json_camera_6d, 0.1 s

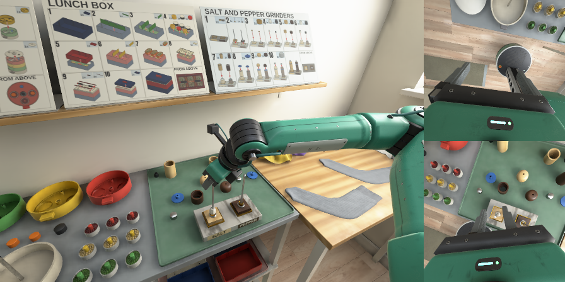R -3 121 528, -38 60 71, 63 -39 67, 37. L -460 186 141, 0 87 50, 93 -19 32, 110. Base. Head -22 30. Camera 567, 0 -86 -50
{"right": {"position": [-0.003, 0.121, 0.528], "rotation": [-0.675, -0.702, 0.227, 0.631, -0.389, 0.671], "gripper": 0.037}, "left": {"position": [-0.460, 0.186, 0.141], "rotation": [-0.374, -0.463, 0.803, 0.927, -0.188, 0.324], "gripper": 0.110}, "base": [0.000, 0.000, 0.000], "head": [-0.382, 0.524]}

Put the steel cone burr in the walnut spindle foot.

{"right": {"position": [-0.033, 0.100, 0.528], "rotation": [-0.656, -0.713, 0.249, 0.658, -0.377, 0.652], "gripper": 0.037}, "left": {"position": [-0.460, 0.185, 0.141], "rotation": [-0.374, -0.463, 0.803, 0.927, -0.187, 0.324], "gripper": 0.110}, "base": [0.000, 0.000, 0.000], "head": [-0.382, 0.525]}
